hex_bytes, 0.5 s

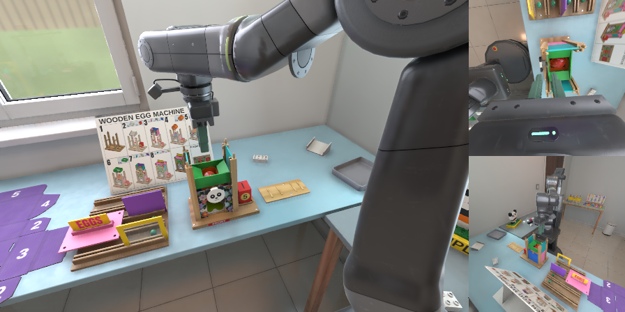R -88 267 471, 0 100 0, -28 0 96, 19. Base. Camera 1303, -2 54 84, 100 3 0

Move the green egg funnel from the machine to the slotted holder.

779828C4C800800800D46800800800
